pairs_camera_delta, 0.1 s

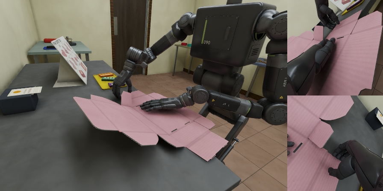R -103 0 787, 8 85 52, -79 37 -49, 36, tips 15 21 124, 21 73 126, 4 72 125, -12 73 122, -27 75 109. L 80 105 733, -38 81 44, 92 40 4, 30, tips 55 -104 74, 27 -143 97, 5 -153 102, -18 -145 97, -40 -123 85. Base. Camera 1143, 5 -90 -43

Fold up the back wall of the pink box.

R: position x=+15 y=-5 z=+14 rotation rx=-0.1 ry=+8.3 rz=+3.8 grip=-1 thumb thumb_x=+0 thumb_y=+0 thumb_z=+0 index index_x=+0 index_y=+0 index_z=+0 middle middle_x=+0 middle_y=+0 middle_z=+0 ring ring_x=+0 ring_y=+0 ring_z=+0 little little_x=+0 little_y=+1 little_z=+1 | L: position x=+1 y=+3 z=+1 rotation rx=-0.1 ry=+0.5 rz=-1.2 grip=-3 thumb thumb_x=+0 thumb_y=+0 thumb_z=+0 index index_x=+0 index_y=+0 index_z=+0 middle middle_x=-1 middle_y=+6 middle_z=+6 ring ring_x=+0 ring_y=+1 ring_z=+1 little little_x=+0 little_y=+0 little_z=+0 | base forward=+0 left=+0 turn_left=+0.0
